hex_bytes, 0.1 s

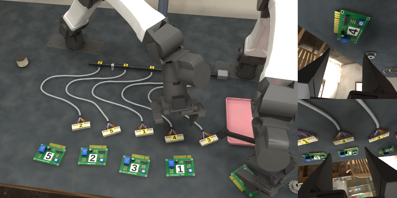R 68 733 487, 11 86 -50, 99 -4 14, 75. L 263 738 329, 27 89 -38, 82 -1 57, 75. Camera 789, -1 79 62, 100 1 0

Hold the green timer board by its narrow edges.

7FE8068157FB7F97F60007FE7FA801800800800000
